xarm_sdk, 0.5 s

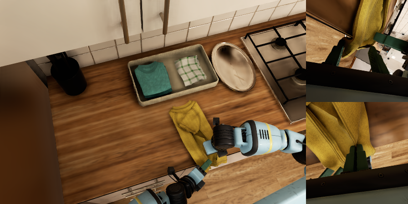R 524 -46 951, -1 -11 -99, -1 -99 11, 3. L 477 17 929, 38 -79 -49, 22 -44 87, 53. Base. Camera 374 281 1944, 40 -13 -91, -29 -96 1
right.set_servo_cartesian([524.2, -45.9, 950.7, 173.6, 0.4, -0.5])
right.set_gripper_position(22)
left.set_servo_cartesian([476.7, 16.8, 928.6, 119.3, 0.3, 25.9])
left.set_gripper_position(407)
base.move(0.0, 0.0, 0.0)

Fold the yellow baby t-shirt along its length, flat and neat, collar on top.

right.set_servo_cartesian([524.3, -46.0, 950.7, 173.5, 0.4, -0.5])
right.set_gripper_position(17)
left.set_servo_cartesian([479.6, 18.0, 931.9, 119.3, 0.3, 25.9])
left.set_gripper_position(321)
